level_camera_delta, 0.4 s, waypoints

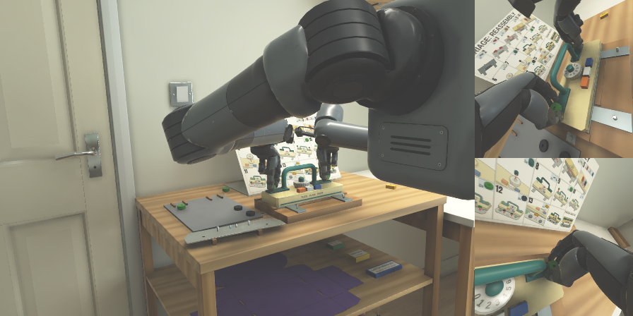R 269 278 1154, 0 100 0, 24 0 97, 20, tips 17 28 124, 25 64 125, 6 66 124, -13 41 57. L 91 276 1056, -1 100 1, -29 0 -96, 19, tips 19 -28 123, 25 -63 125, 6 -65 125, -13 -41 57. Base. Camera 356, -1 18 98, 100 4 0

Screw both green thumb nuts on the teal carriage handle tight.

R500500499499409500502t500500500i500502500m500500500r500500500 L499501502500410499501t500500500i500499499m500499500r500500500 B500500500
